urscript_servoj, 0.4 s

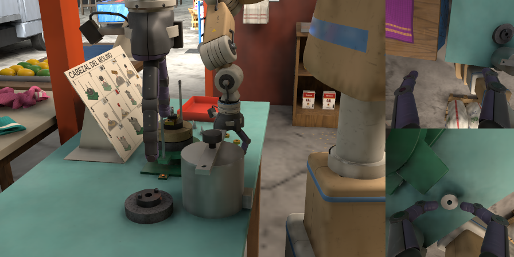R joints 74 23 -124 102 -53 -24 -48, 277 -206 16, 0 0 -100, -83 -56 0, 39, tips 0 -29 130, 0 27 131. L joints 121 44 -115 101 -84 21 -126, 392 339 328, 0 0 -100, 0 -100 0, 126, tips 0 75 146, 0 -74 147. Torso joints 600. Base. Camera 323 855 522, 4 -93 -36, -100 -4 -3
servoj([1.2834, 0.4013, -2.1587, 1.7870, -0.9229, -0.4117, -0.8364]) # right
rq_move(176) # right
set_thumb([0.000, -0.029, 0.130]) # right
set_index([0.000, 0.027, 0.131]) # right
servoj([2.1194, 0.7611, -1.9986, 1.7635, -1.4592, 0.3689, -2.2012]) # left
rq_move(0) # left
set_thumb([0.000, 0.075, 0.146]) # left
set_index([0.000, -0.074, 0.147]) # left
set_torso([0.600])
set_base([0.000, 0.000, 0.0000])

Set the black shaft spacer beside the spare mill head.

servoj([1.5223, 0.4900, -2.0438, 1.9701, -1.1207, -0.2344, -0.4901]) # right
rq_move(175) # right
set_index([0.000, 0.028, 0.131]) # right
servoj([2.1185, 0.7612, -1.9988, 1.7636, -1.4584, 0.3681, -2.2010]) # left
set_base([0.000, 0.000, -0.0001])
